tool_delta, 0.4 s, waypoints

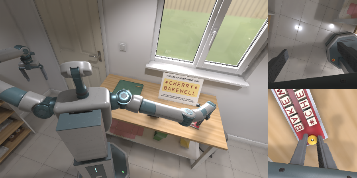R 651 1074 711, 0 100 1, 86 0 51, 24. L -783 735 893, 0 100 0, 98 0 18, 128. Base. Camera 1112, 3 67 74, 100 -4 0

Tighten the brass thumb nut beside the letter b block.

R500500501499500614476 L500500500500500500500 B500500500
